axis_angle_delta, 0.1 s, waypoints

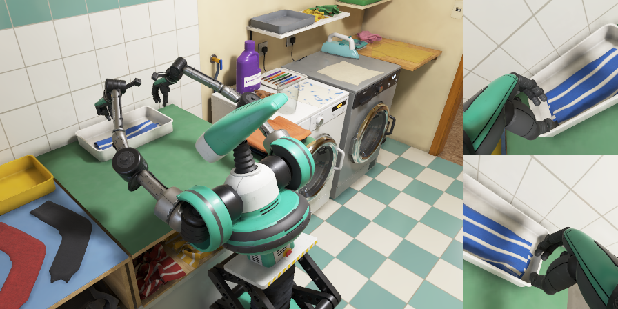R 764 -131 1042, 5 6 -100, 100 0 5, 30, tips 15 25 124, 24 69 125, 6 69 125, -10 40 66, -21 39 59. L 760 105 1044, 5 -5 -100, -100 0 -5, 31, tips 15 -24 124, 24 -69 125, 6 -70 125, -10 -40 66, -21 -39 60. Base. Camera -561 726 1791, 59 -58 -55, -70 -72 0

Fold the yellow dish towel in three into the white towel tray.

right position: 0.1 0.0 0.0; gripper: 3.0; thumb: 0.1 -0.1 0.0; index: 0.0 0.0 0.0; middle: 0.0 0.1 0.0; ring: 0.0 0.0 0.0; little: -0.1 0.0 0.0
left position: 0.0 0.0 0.0; gripper: 3.1; thumb: 0.0 0.0 0.0; index: 0.0 0.0 0.0; little: -0.1 0.0 0.0
base: -0.3 0.0 0.0
